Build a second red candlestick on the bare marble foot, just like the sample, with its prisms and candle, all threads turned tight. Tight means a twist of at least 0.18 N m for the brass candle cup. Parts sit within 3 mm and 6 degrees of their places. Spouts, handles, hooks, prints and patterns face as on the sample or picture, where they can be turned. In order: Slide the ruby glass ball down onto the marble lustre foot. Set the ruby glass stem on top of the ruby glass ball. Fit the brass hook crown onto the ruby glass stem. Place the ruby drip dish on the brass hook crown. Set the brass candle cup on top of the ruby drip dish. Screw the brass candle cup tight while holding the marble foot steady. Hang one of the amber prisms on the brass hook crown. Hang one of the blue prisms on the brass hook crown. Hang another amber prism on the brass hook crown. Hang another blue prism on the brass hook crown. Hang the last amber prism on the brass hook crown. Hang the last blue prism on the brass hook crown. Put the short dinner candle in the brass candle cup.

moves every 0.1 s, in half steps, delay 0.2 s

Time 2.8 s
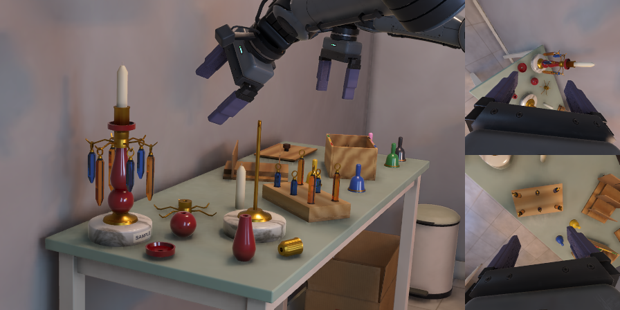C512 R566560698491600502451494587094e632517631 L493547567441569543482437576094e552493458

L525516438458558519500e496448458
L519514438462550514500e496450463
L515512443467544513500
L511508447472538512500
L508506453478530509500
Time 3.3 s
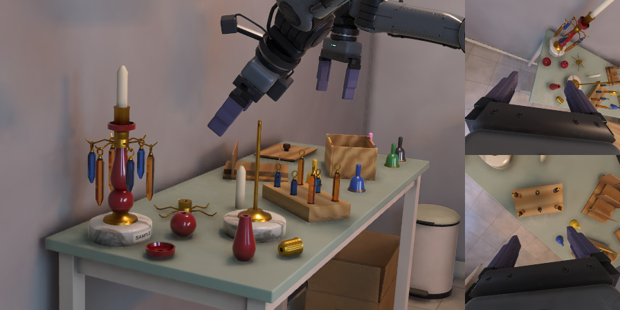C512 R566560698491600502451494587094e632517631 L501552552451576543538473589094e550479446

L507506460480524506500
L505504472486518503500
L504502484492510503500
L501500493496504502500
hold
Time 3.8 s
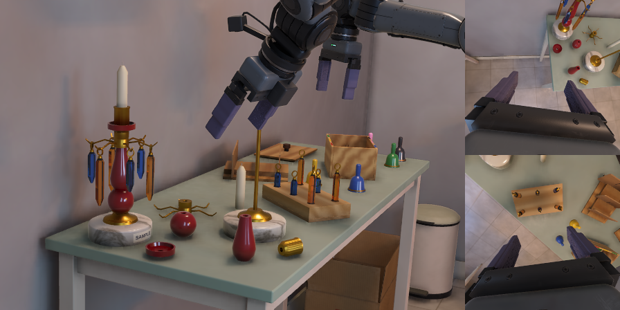C512 R566560698491600502451494587094e632517631 L503554538457582539566498575094e551469440

L499500499
hold
hold
hold
R499498501503494500500
R496492504506486500500
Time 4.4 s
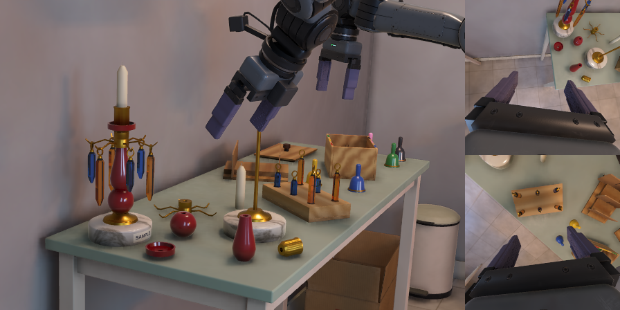C512 R566560698491600502451494587094e632517631 L504554537458582538567500574094e551469440

R496488507508480500500
R493484510511470500500
R492482512515462498500
R489476512518454498500
R488472510520444496500
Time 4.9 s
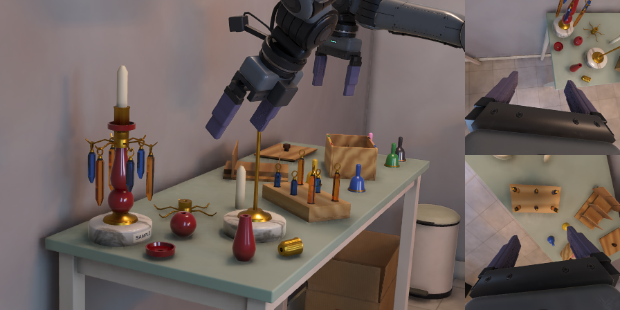C512 R565557700491599508435487575094e633517632 L504554537458582538567500574094e551469440

R485468508524438495500
R480464506527430492500
R479464502529424489500
R476462497532418486500
R474462490535412483500
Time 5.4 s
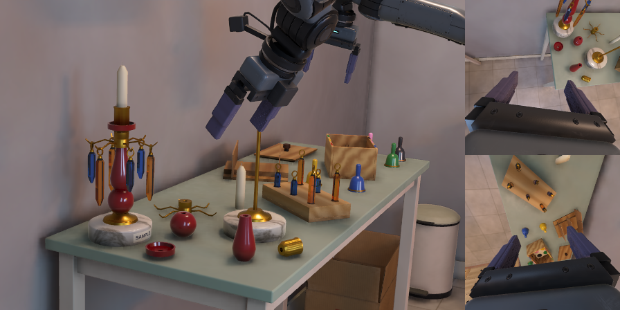C512 R560548702486596524404481521094e637517635 L504554537458582538567500574094e551469440

R472462483536408479500e530500520
R472462474539406476500
R473466464540402472500
R474468457543398469500
R475472447544396467500
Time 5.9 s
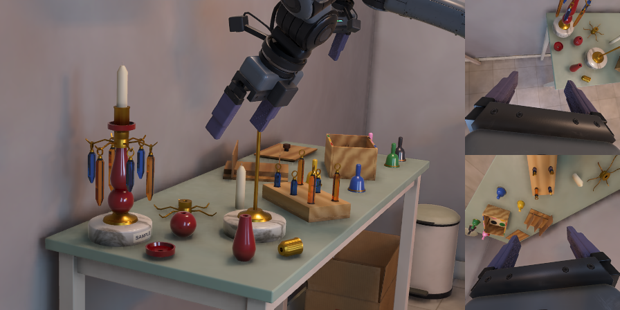C512 R553537697476588541423508437094e644517641 L504554537458582538567500574094e551469440

R478478439545396466500e529496516
R483484433545396463500e530494514
R490490425547398461500e529494516
R494492421548398463500e529492519
R503500418548400463500e529494516
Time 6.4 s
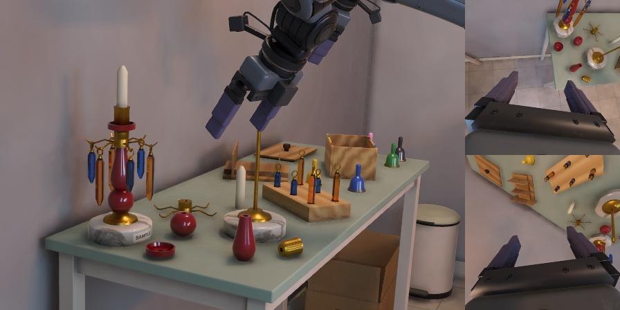C512 R547531681460580545516555418094e652515646 L504554537458582538567500574094e551469440

R508504415547402464500e527492515
R514508415545404466500e525492512
R520510417546408469500e525492512
R525514420543414472500e525494512
R531516422539418473500e522494509
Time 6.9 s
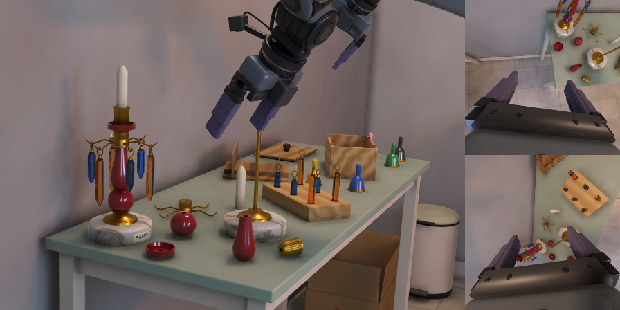C512 R549531657447576536582558499094e660512652 L503554537458582538567500574094e551469440

R534516428536422476500e520492508
R536516435535428477500e520492508
R536516441532434480500e517494505
R535514448526442483500e516494506
R534512455522448488500e514494505
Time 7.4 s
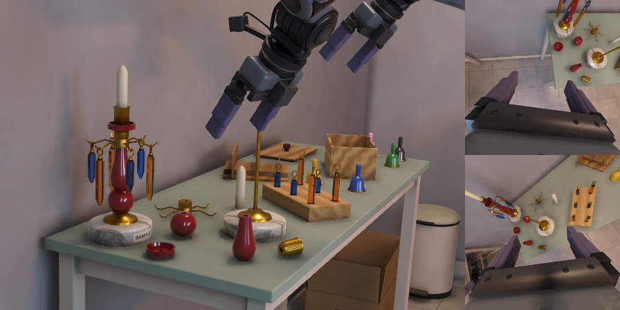C512 R559535637443579523564525573094e666510655 L504554537458582538567500574094e551469440

R530512462518456489500e512496505
R527510471515464490500e507498504
R520506478512472492500e507496501
R515506484507482495500e507498501
R508504491503490497500e504500501
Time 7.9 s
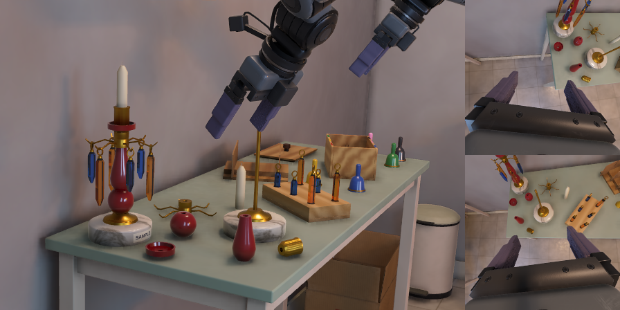C512 R566538627443581514530504595094e669508657 L504554537458582538567500574094e551469440

Re500500500
R500500500e500500500
Re500502500
hold
hold
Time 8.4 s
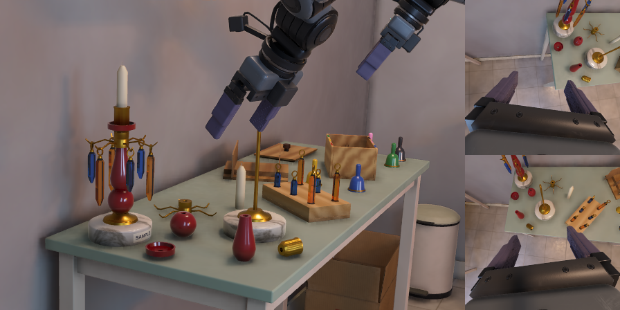C512 R568539625444582512521500598094e670507658 L504554537458582538567500574094e551469440

B503495502
B509485505
B515474509
B521465513
B525458516
B529452517
